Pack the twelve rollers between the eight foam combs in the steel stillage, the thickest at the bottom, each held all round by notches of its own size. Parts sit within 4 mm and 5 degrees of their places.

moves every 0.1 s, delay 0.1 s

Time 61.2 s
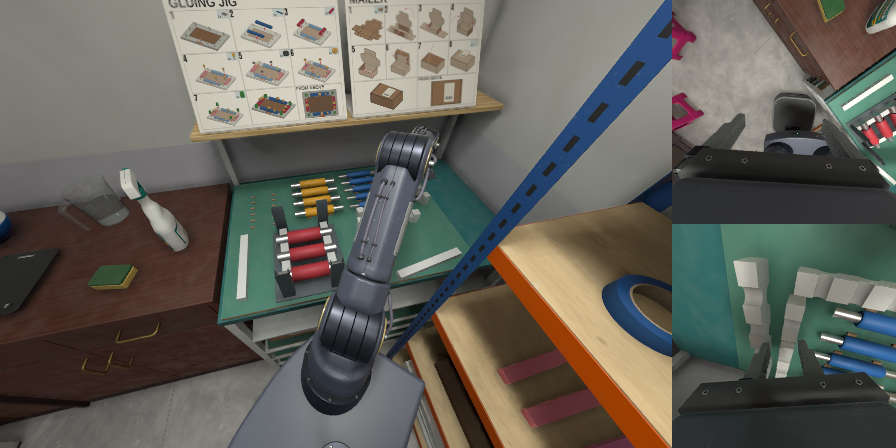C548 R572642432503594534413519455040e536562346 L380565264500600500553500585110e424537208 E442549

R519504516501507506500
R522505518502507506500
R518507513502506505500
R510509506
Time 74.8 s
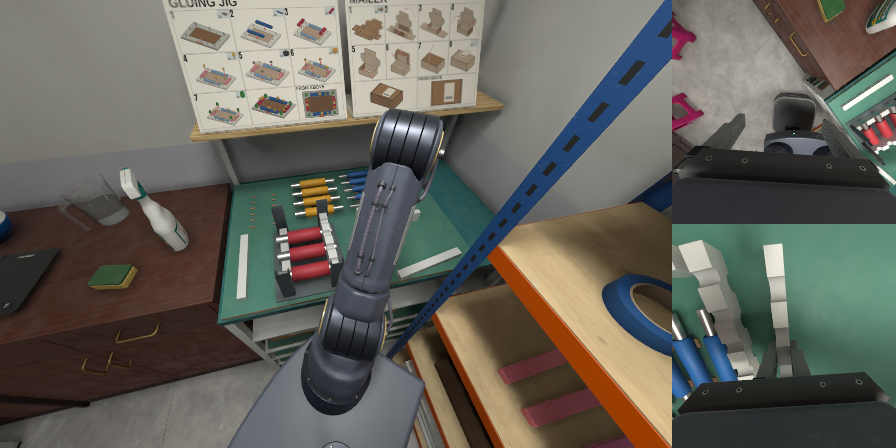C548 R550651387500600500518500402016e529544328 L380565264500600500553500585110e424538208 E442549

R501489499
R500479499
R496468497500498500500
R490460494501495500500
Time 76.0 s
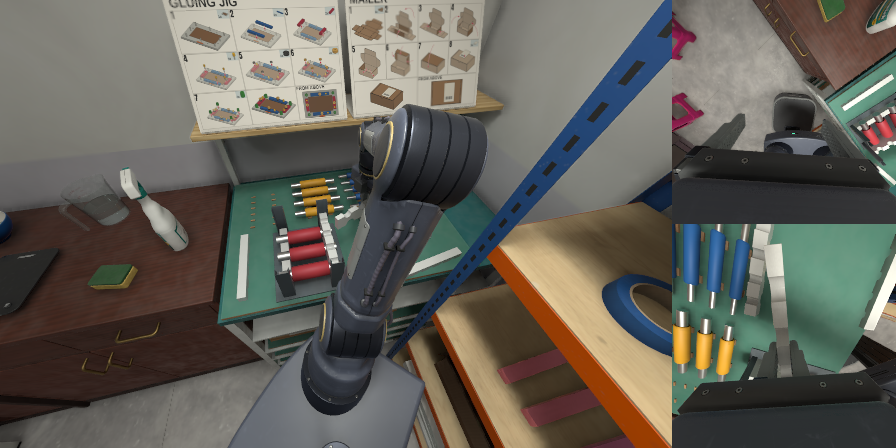C548 R522622374501600504564502423016e526533300 L380565264500600500553500585110e424538208 E442549

R464488482501481500500
R464488482500480499500
R464488482500480499500e502499488
R465488482500481500500
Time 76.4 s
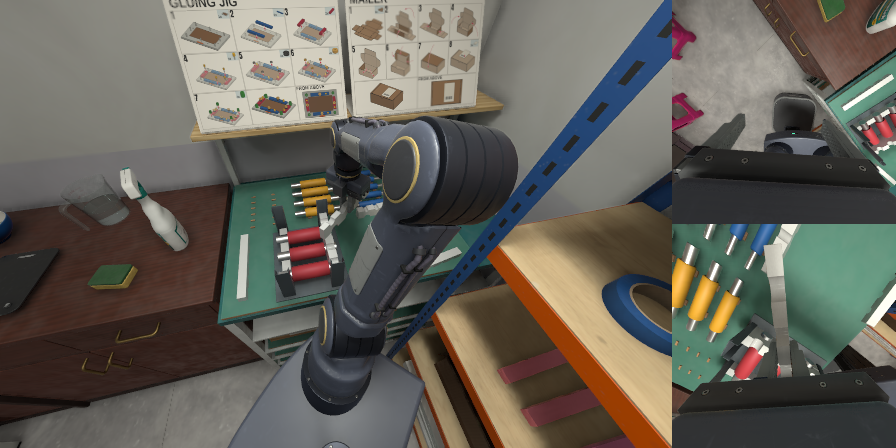C548 R507617367501600505584502445016e528533293 L380565264500600500553500585110e424538208 E442549

R465489481500481500500
R465490482500481500500
R464491482500481499500
R464492482499481499500
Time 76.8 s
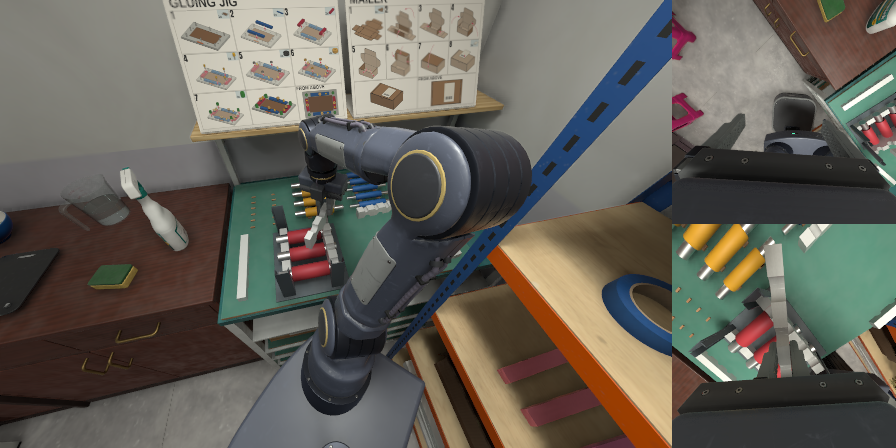C548 R491613359501600505596501471016e530533292 L380565264500600500553500585110e424538208 E442549

R465493482498481500500
R465494482498481500500
R464495481498481500500
R465496482498481501500
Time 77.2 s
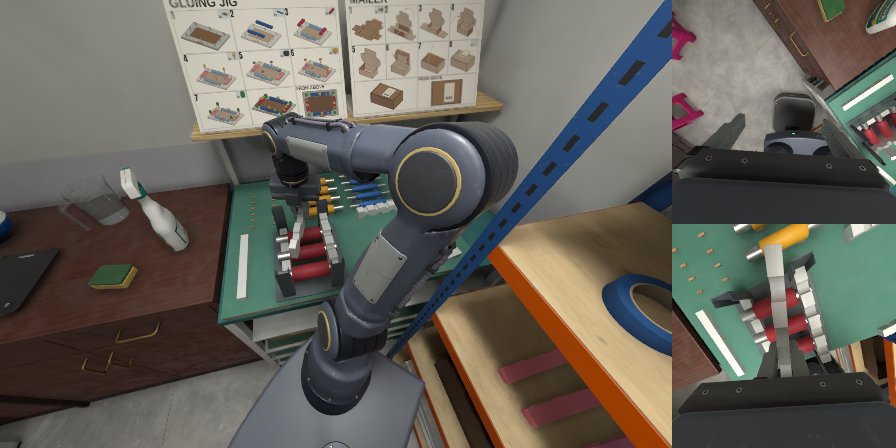C548 R476611351501600503600499499016e530534297 L380565264500600500553500585110e424537208 E442549

R468499484498483501500
R473501486498486500500
R482504490498491500500
R492506495499495501500
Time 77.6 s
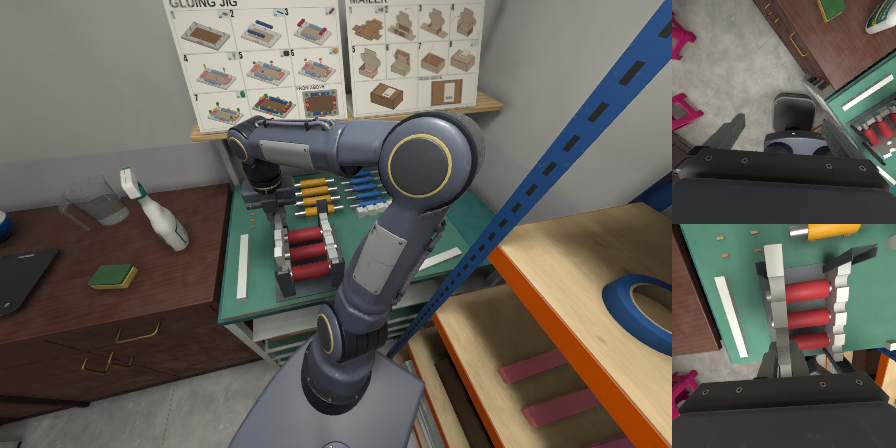C548 R464612346500600500598500521016e528535305 L380565264500600500553500585110e424537208 E442549

R498505498
hold
hold
hold
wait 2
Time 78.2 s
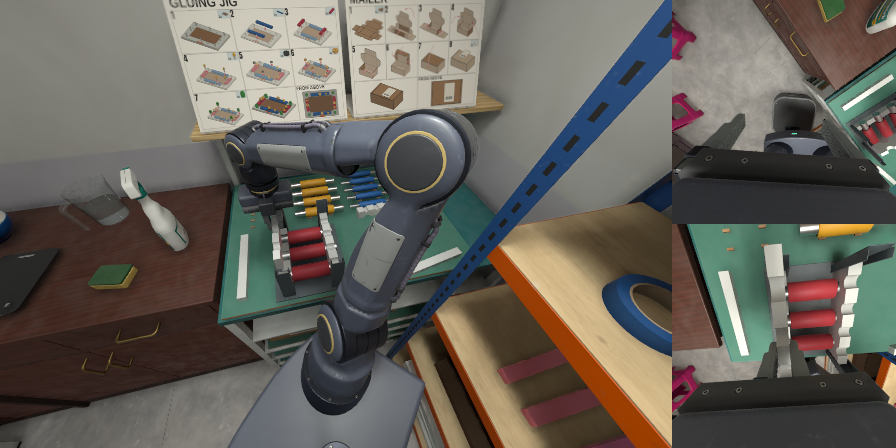C548 R463613346499600500598501522016e528535305 L380565264500600500553500585110e424537208 E442549

R501500500
hold
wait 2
R501506499
R501513499500500499500
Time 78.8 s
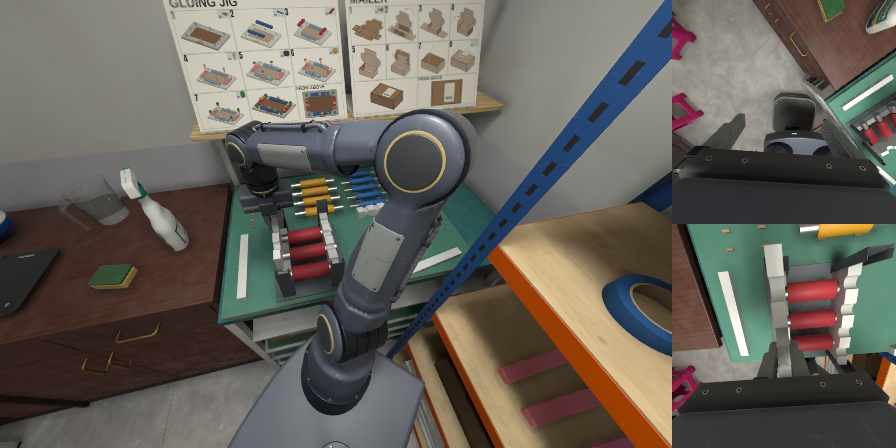C548 R463615346500600500598500522016e528535306 L380565264500600500553500585110e424537208 E442549

R501517499
R500520499
R501528499
R501536499
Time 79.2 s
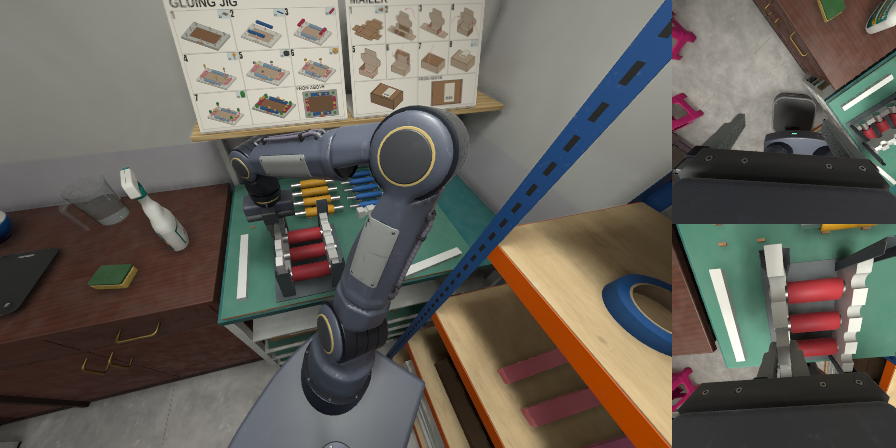C548 R463623346501600500598499522016e526535309 L380565264500600500553500585110e424537208 E442549

R501541499
R500539499
R500528499
R501519499501500501519
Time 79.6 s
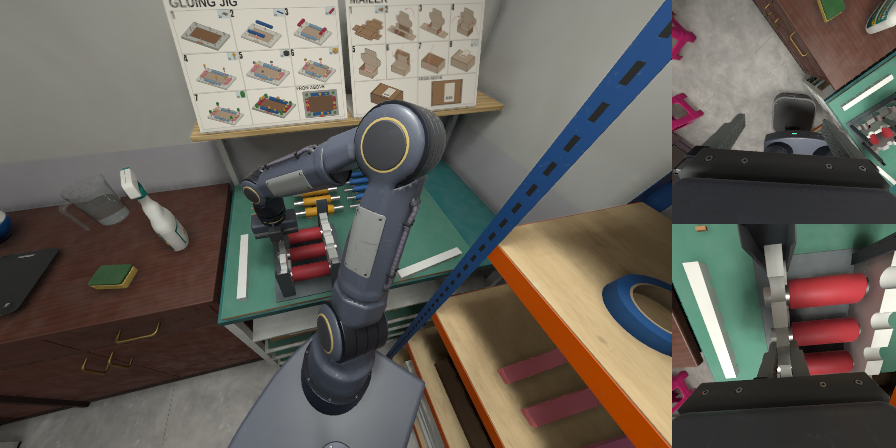C548 R463639346501600500598499522016e522538317 L380565264500600500553500585110e424537208 E442549

R501509499
R501502499500500500500
hold
hold
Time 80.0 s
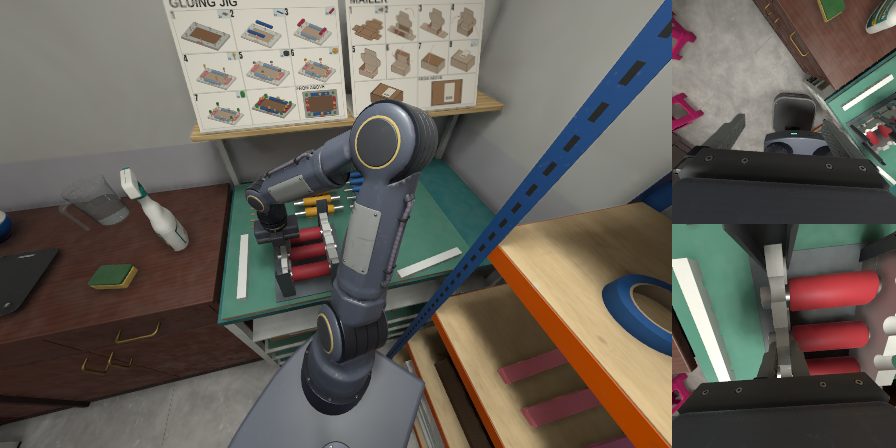C548 R464642346500600500598500522027e522538319 L380564264500600500553500585110e424537208 E442549

hold
hold
hold
R500491499
R500483500
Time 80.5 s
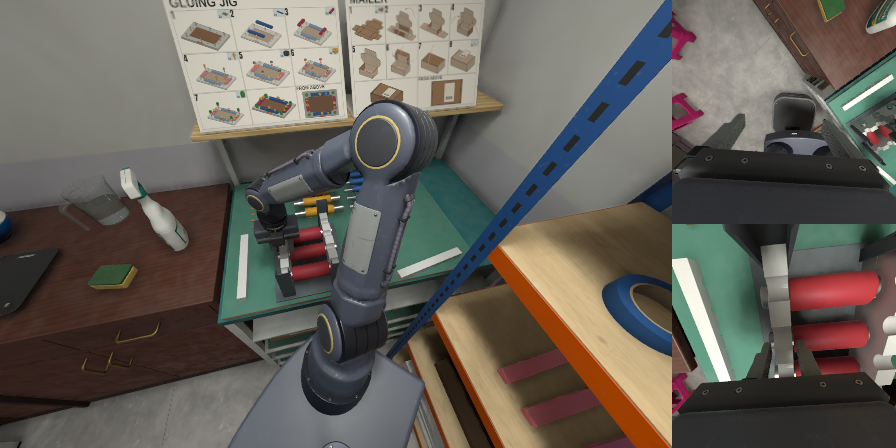C548 R464640346500600500598500522035e522538318 L380565264500600500553500585110e424537208 E442549

R501481500
R502483501500502500500
R505488506500506500500
R508493512501510500511
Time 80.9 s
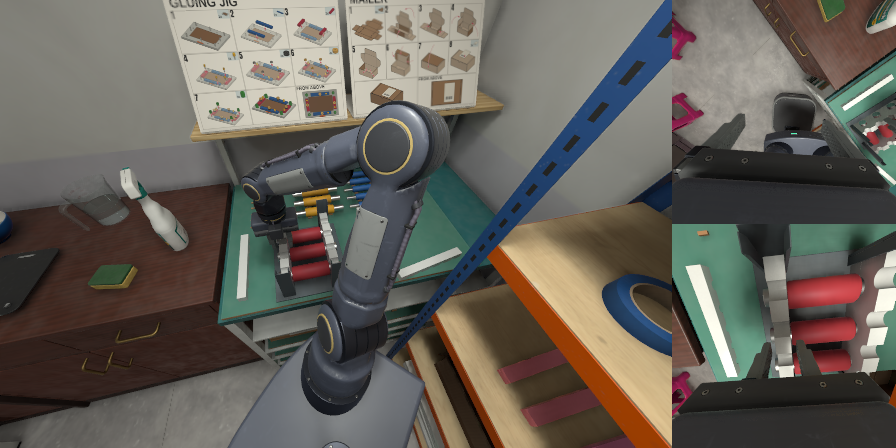C548 R464634347500600500598500518035e524537314 L380565264500600500553500585110e424537208 E442549

R511497517501514501500
R513499521501517501500
R514500522500518500500
R514500523500519500500
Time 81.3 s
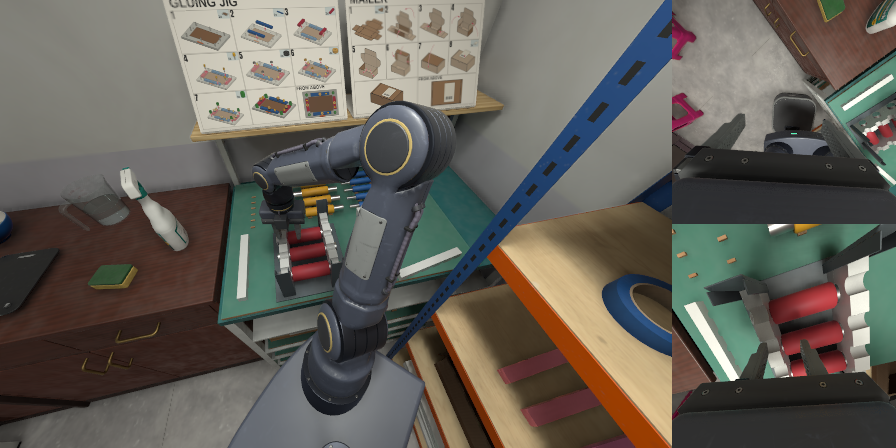C548 R469633356500600501600500494046e524537314 L380565264500600500553500585110e424537208 E442549

R513500523501518501500
R512501522501518501500
R510501522501519500500
R508502523501518499500
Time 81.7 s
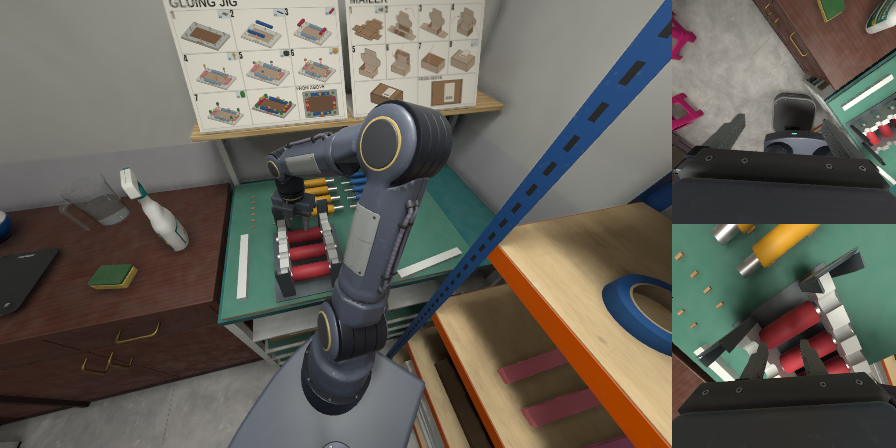C548 R474634367499600502593501464046e523537316 L380564264500600500553500585110e424537208 E442549

R505502523501518499500
R503502523501518499500
R501502524501519499500e496509520
R500502525501519499500
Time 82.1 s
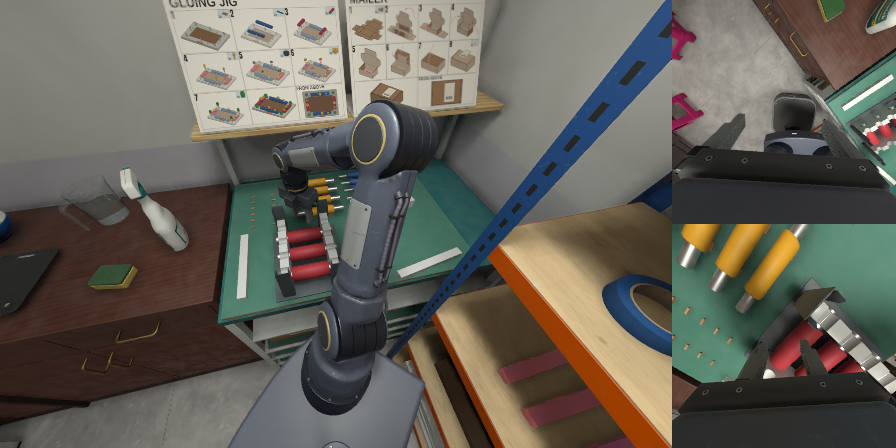C548 R475635376501600502582500443046e521540323 L380565264500600500553500585110e424537208 E442549

R500502526501519499500
R500503525501518499500
R502504526501518499500
R506504526501518499500
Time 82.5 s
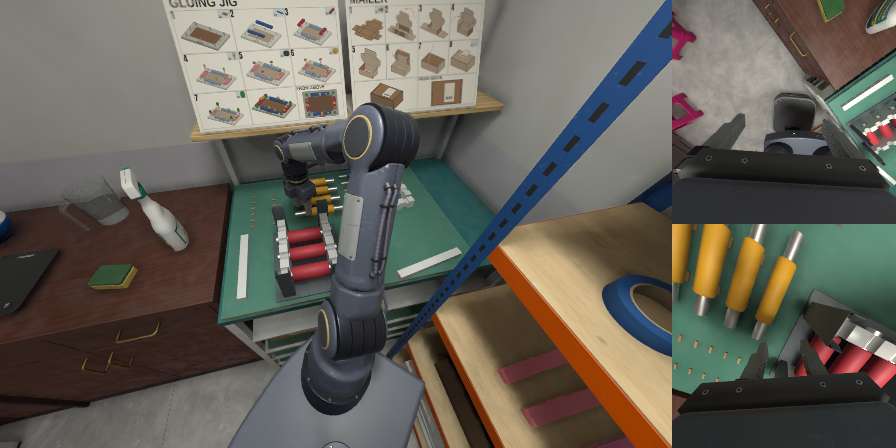C548 R476637388504600502563499423046e518545331 L380565264500600500553500585110e424537208 E442549

R510506525501518500500
R513509523502518501500
R515513518502518502500
R516515513501516503500
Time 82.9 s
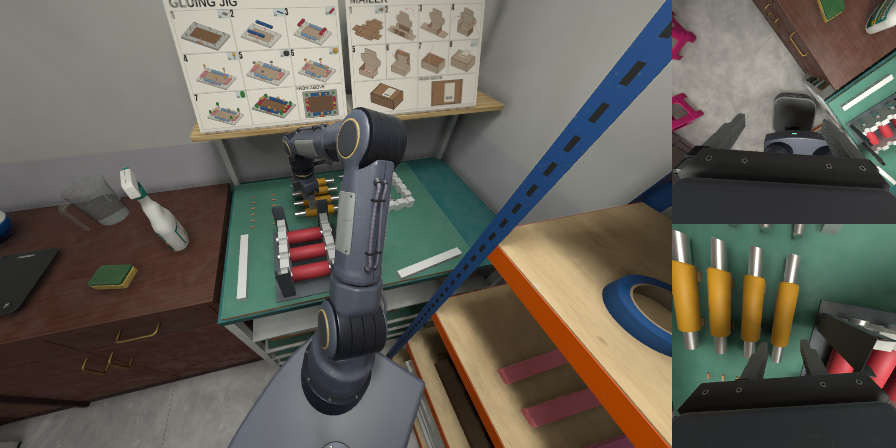C548 R480641398503600503540501408046e517548336 L380565264500600500553500585110e424537207 E442549

R514513507500512502500
R509509502500508501500
R505505499500504501500
hold
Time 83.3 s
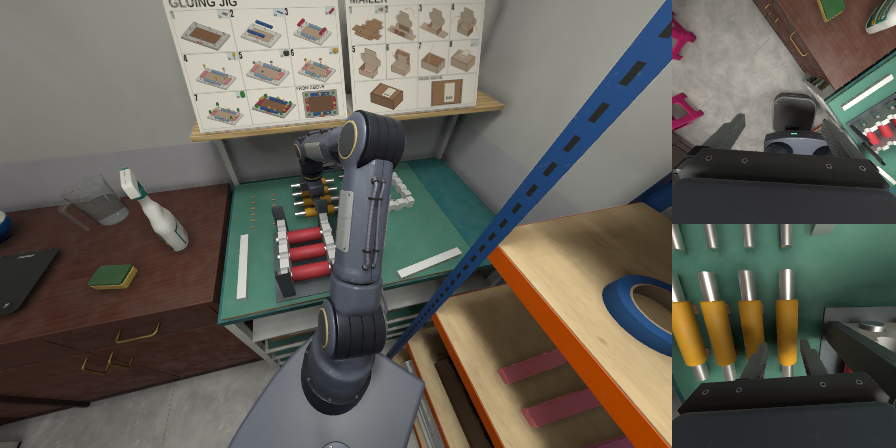C548 R485646400501600502528502404046e518550338 L380565264500600500553500585110e424537207 E442549

R501499499
R500499499
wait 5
R500498498
hold
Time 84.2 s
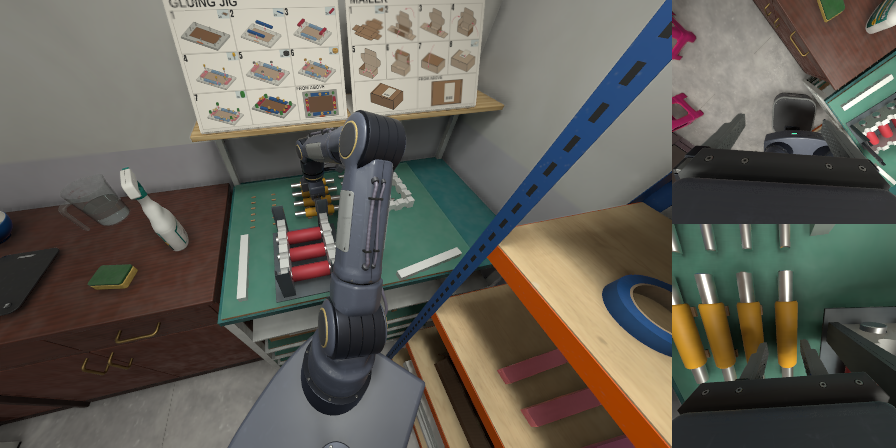C548 R485646400501600502528502404046e518550338 L380565264500600500553500585110e424537208 E442549

hold
R500499499
hold
R502502499500501500500
R506507498499504501500
R507512498498505501500
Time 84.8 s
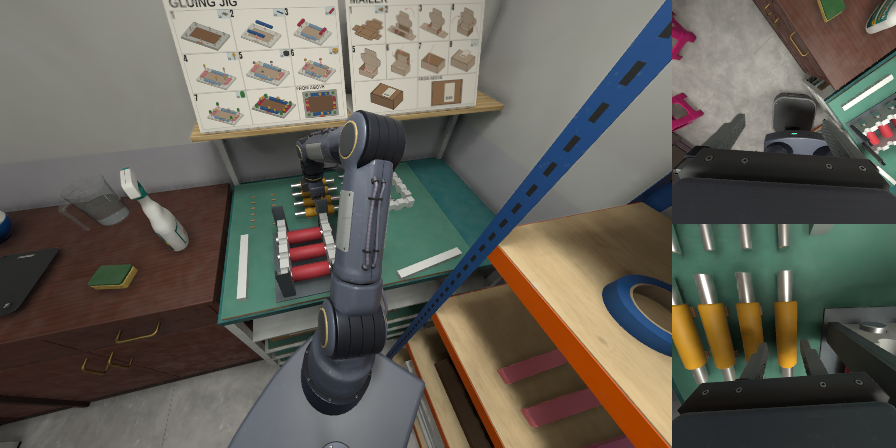C548 R486647400501600501525501403046e518550339 L380565264500600500553500585110e424537208 E442549

R505514498499503501500
R503515499500502500500
R502515498500501500500
R500510499
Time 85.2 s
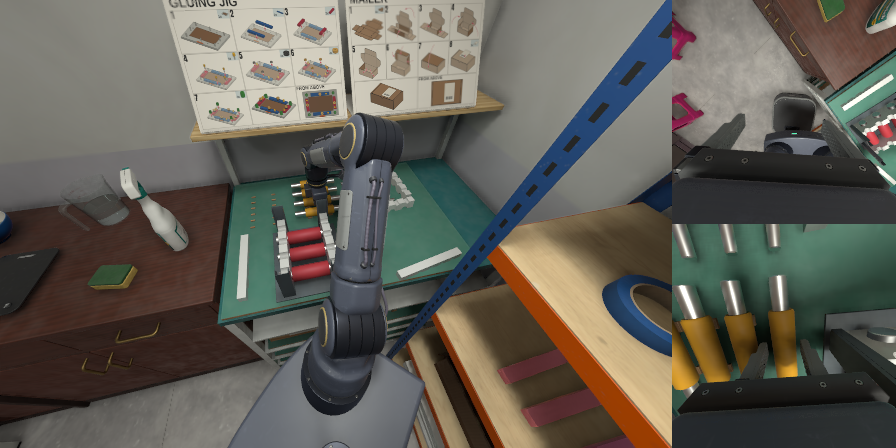C548 R487654399500600500522500402046e517552341 L380565264500600500553500585110e424537208 E442549

R501504499
hold
hold
R500499499500500500476
hold
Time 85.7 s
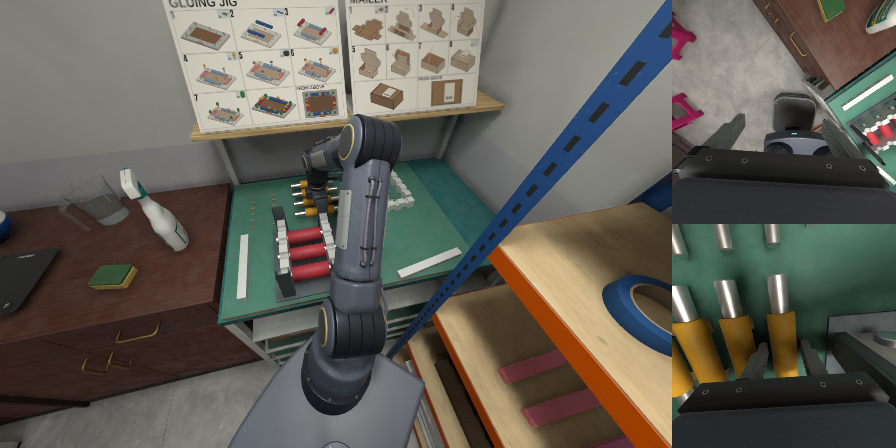C548 R487655400500600500522500402046e517553342 L380565264500600500553500585110e424537207 E442549

hold
hold
hold
hold
R500494499
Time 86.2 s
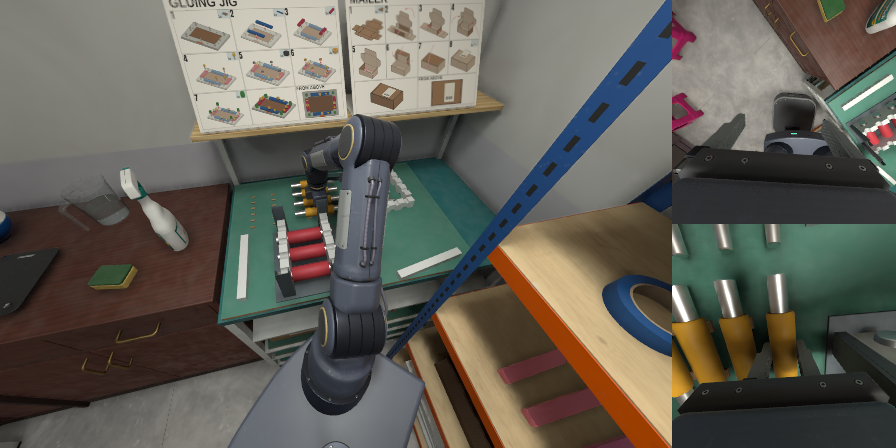C548 R487655400500600500522500402033e517553342 L380565264500600500553500585110e424537208 E442549

R500485499
R498473499501500500500
R494461497502499499500
R490454492502499499500
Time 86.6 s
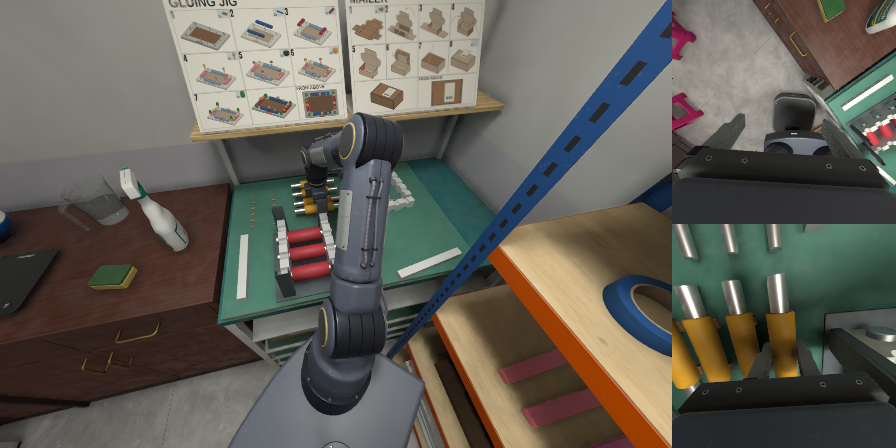C548 R486648399500600501522501402033e518549337 L380565264500600500553500585110e424537207 E442549

R486451485502500498500e503485479
R485453478501501498500
R486454472500501497500
R489460465
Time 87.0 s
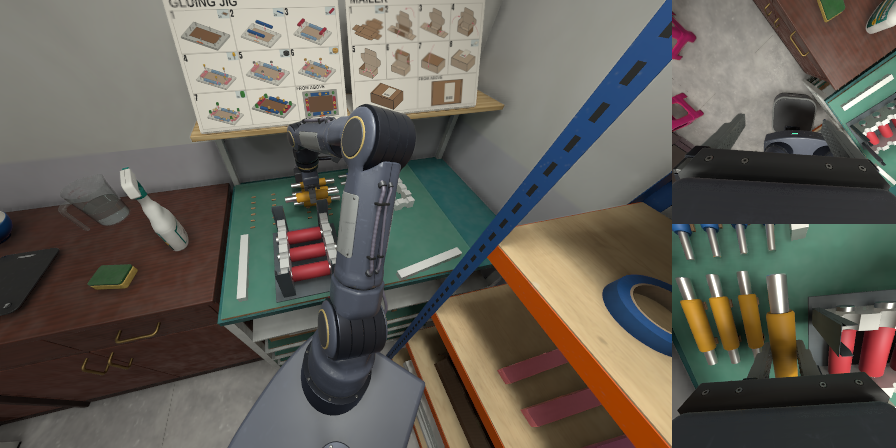C548 R480625391504600503522502402033e519542327 L380564264500600500553500585110e424537208 E442549

R494470461500501499500
R497483458499501500500
R499499459499500501500
R498515466499500503500
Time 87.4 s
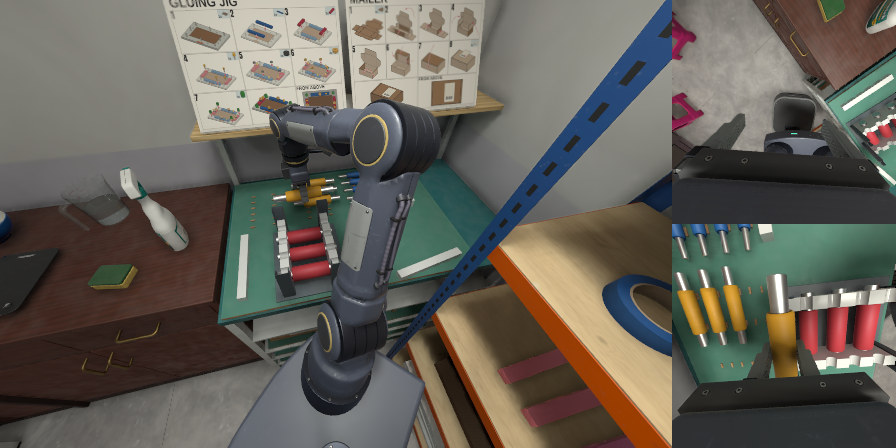C548 R478618376504600503521502402033e524537315 L380564264500600500553500585110e424537208 E442549

R495527479498499504500
R495530489498499503500
R497524496
R499513498
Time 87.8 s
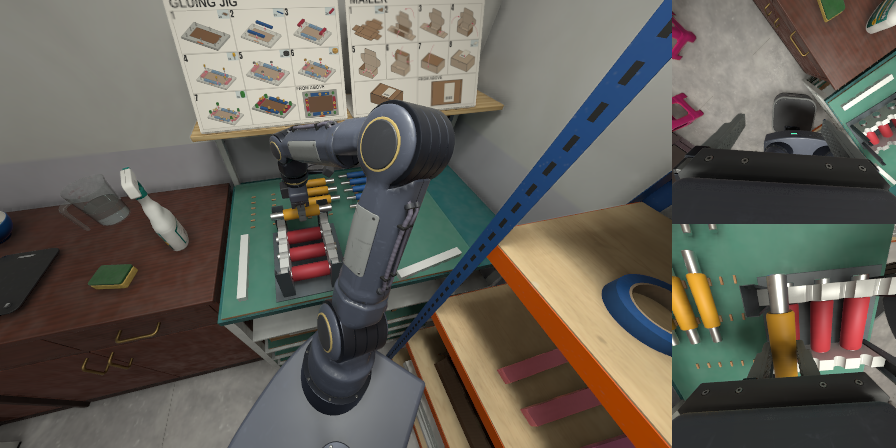C548 R476629368500600500522500402033e523537315 L380565264500600500553500585110e424537208 E442549

R500505499
R501501499
hold
hold
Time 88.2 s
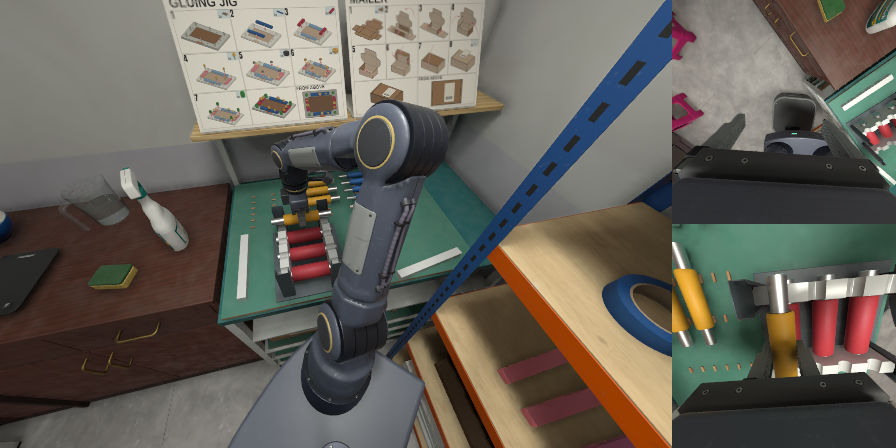C548 R476631369500600500522500402033e523537316 L380565264500600500553500585110e424537208 E442549

hold
R501507499
R501515499
R501518499
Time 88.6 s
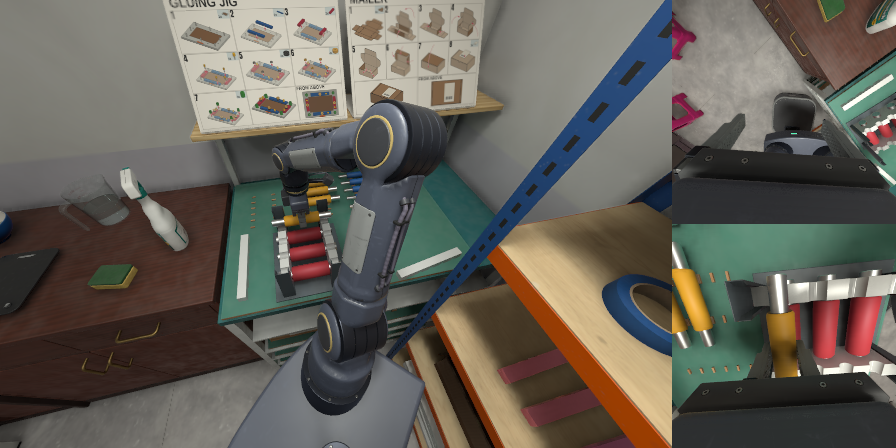C548 R476635369500600501522500402033e522538318 L380565264500600500553500585110e424537208 E442549

R501516499500500501510
R500509499500500501508
hold
R500499499
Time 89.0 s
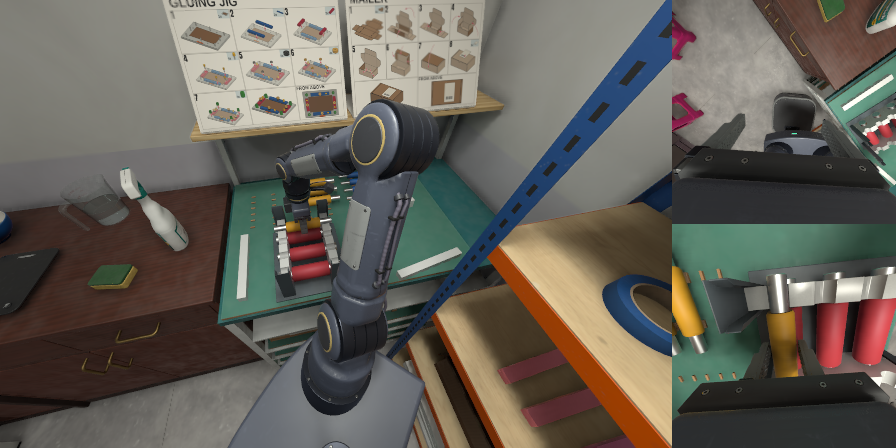C548 R476639369500600500522500402043e522539320 L380565264500600500553500585110e424537208 E442549

hold
hold
hold
hold
R501490499
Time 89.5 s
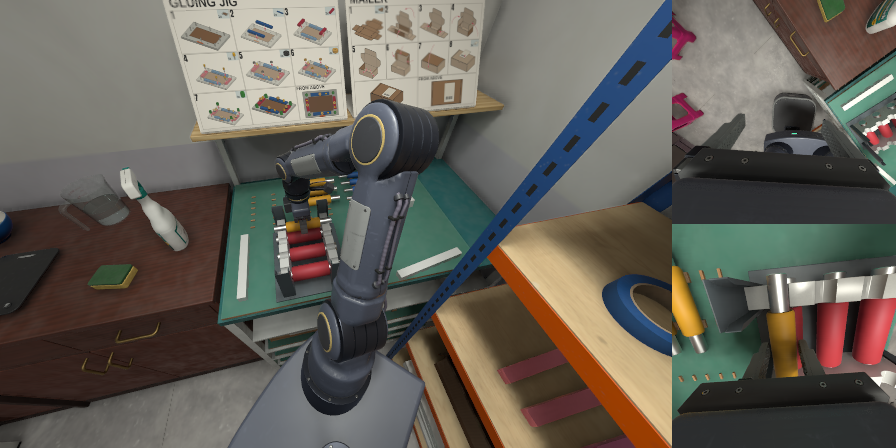C548 R476639369500600500522500402041e522539320 L380565264500600500553500585110e424537208 E442549

R501482499
R500477499
R500478501500500500505
R501483511
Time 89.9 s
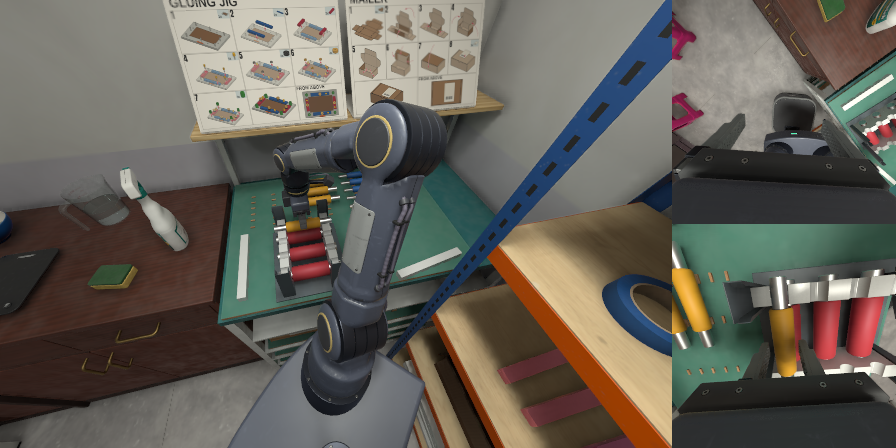C548 R476631369499600500522501402041e523537316 L380565264500600500553500585110e424537208 E442549

R502491524501500500500
R504501537502500499500
R505510545503500499500
R507517550505500500500e492516531
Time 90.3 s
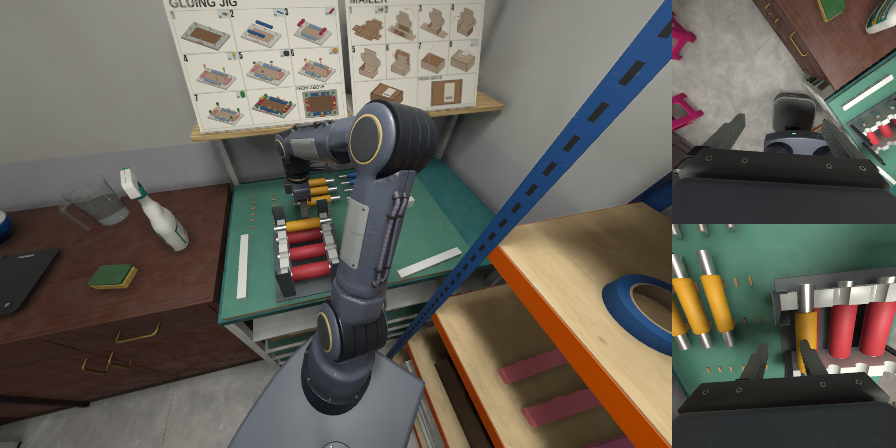C548 R477631384500600503522503402046e520541324 L380565264500600500553500585110e424537208 E442549

R508520548507500501500e495516529
R511523545508500502500
R511523539508500502500
R509518528507500502500
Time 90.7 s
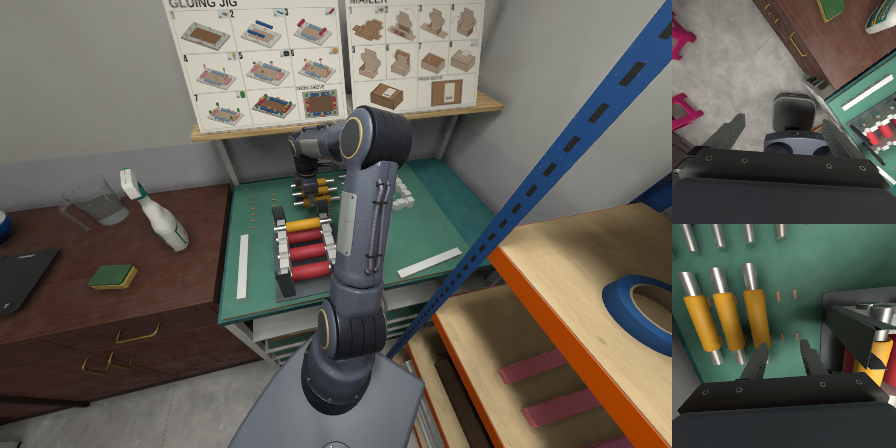C548 R482642405498599513521513403046e518547335 L380565264500600500553500585110e424537207 E442549

R506512518506500502500
R503506508
hold
hold
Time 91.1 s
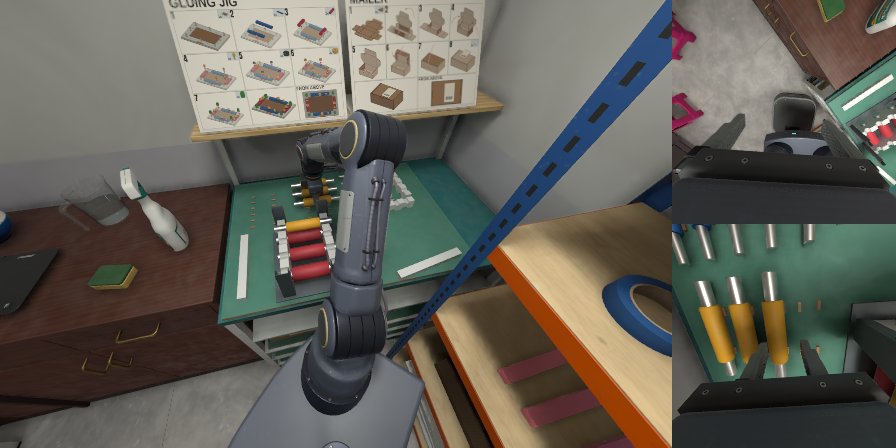C548 R483645408497598517521518404046e518549338 L380565264500600500553500585110e424537207 E442549

R500499499
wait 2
R502503504502500501500
R504509509504499501500
R504515510
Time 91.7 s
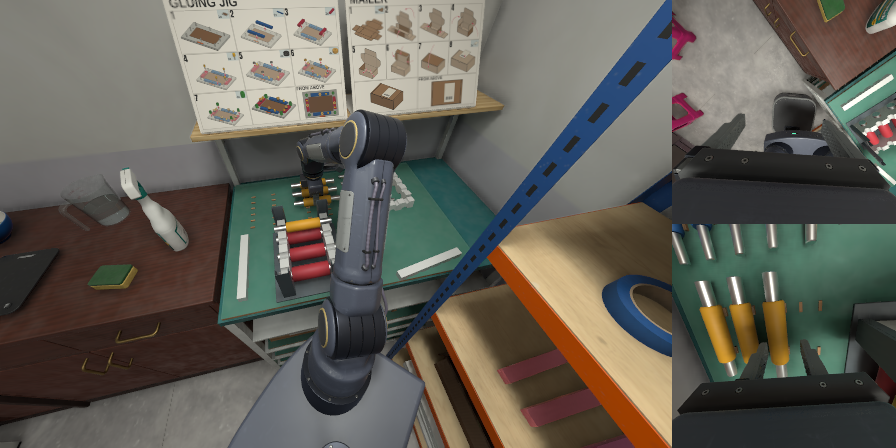C548 R483646410496598519521520404046e518550339 L380565264500600500553500585110e424537208 E442549

R502517509503500501500
R501516506
R500512502
R500506500
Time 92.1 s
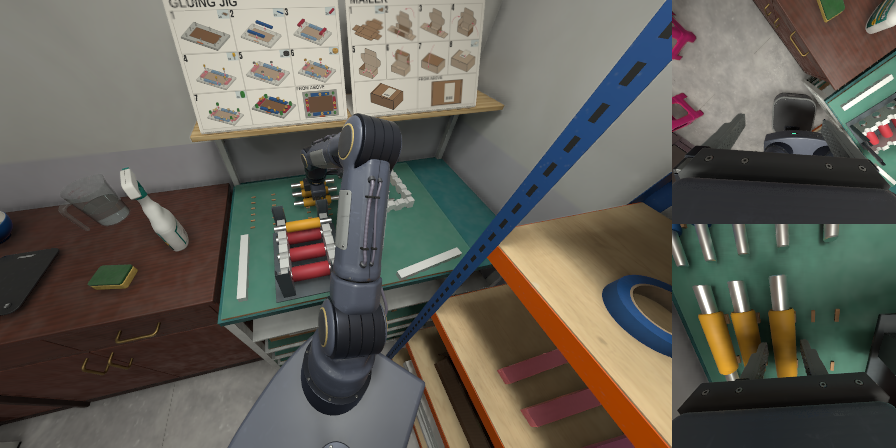C548 R484653413495597522522523405046e517553342 L380565264500600500553500585110e424537207 E442549

R500501500
hold
R500499499500500500476
hold
hold
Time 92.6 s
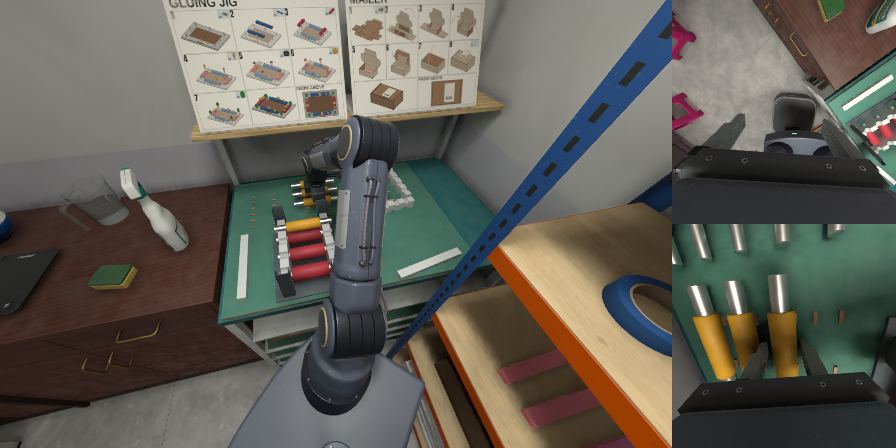C548 R484654414495597522522523405046e517553343 L380565264500600500553500585110e424537207 E442549

hold
hold
hold
R501497498
R501490498
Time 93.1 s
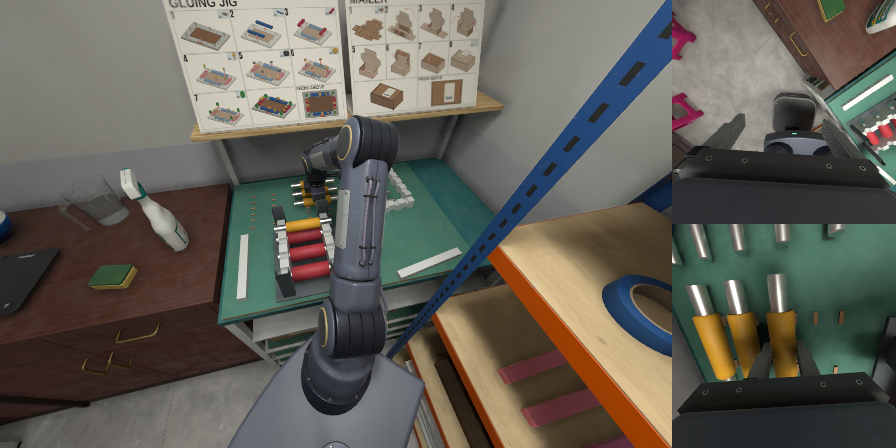C548 R484654414495597522522523405033e517553342 L380565264500600500553500585110e424537207 E442549

R500480496
R498467489499500499500
R496459481498500498500
R494456473497500498500
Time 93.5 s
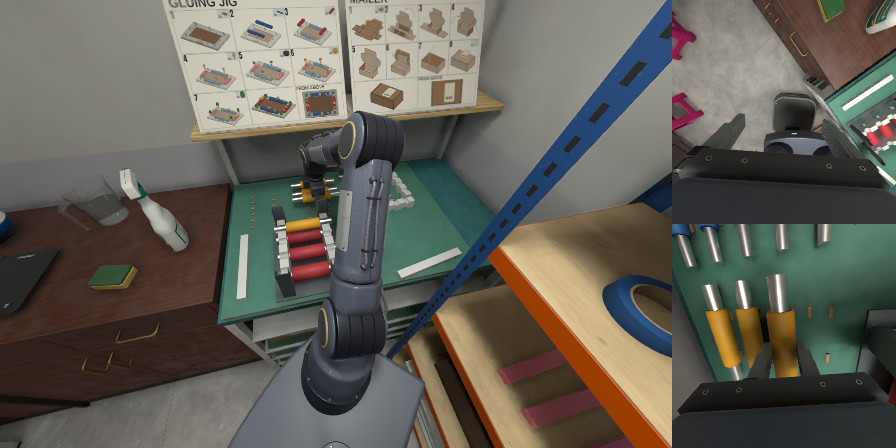C548 R483643410496598521522521405033e518548336 L380565264500600500553500585110e424537207 E442549

R493456467497500497500
R494459464496500497500
R494460462496500497500
R496464458496499497500
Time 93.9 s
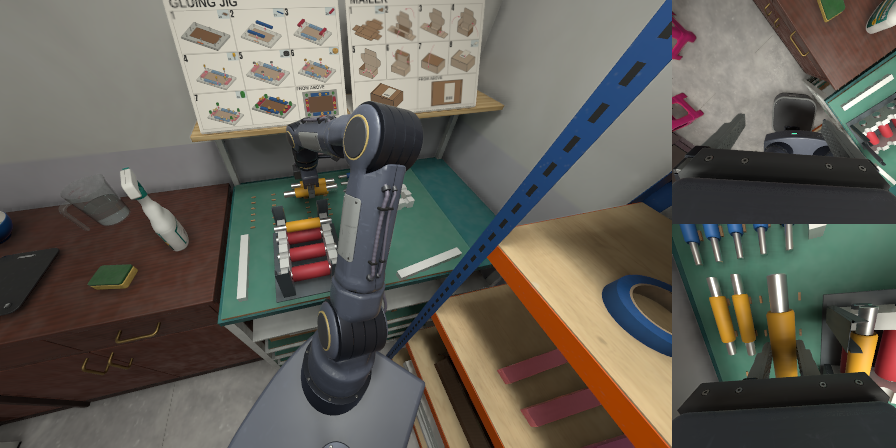C548 R480625395500599516522516404033e520540324 L380565264500600500553500585110e424537208 E442549

R497469454496499498500
R500480449496500499500
R503491446496500499500
R505501445496500500500
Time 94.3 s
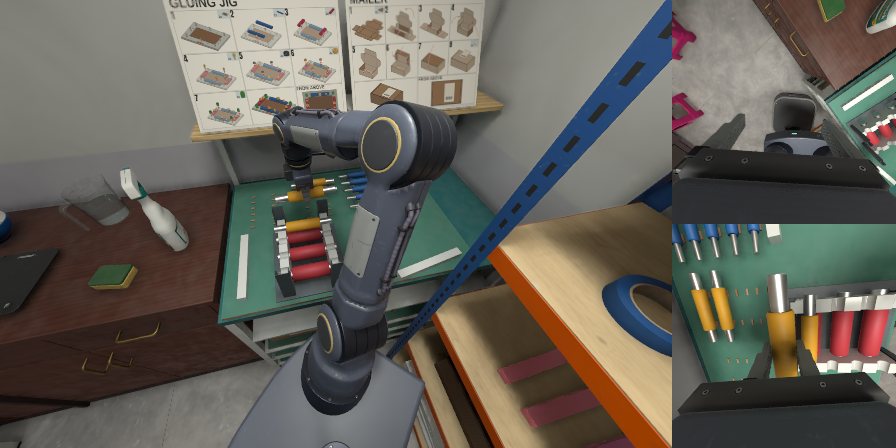C548 R480616375502599511523510403033e526535310 L380565264500600500553500585110e424537208 E442549

R505507445495501501500
R506510446496501501500
R506512446496500501500e511498467
R506514446496500501500
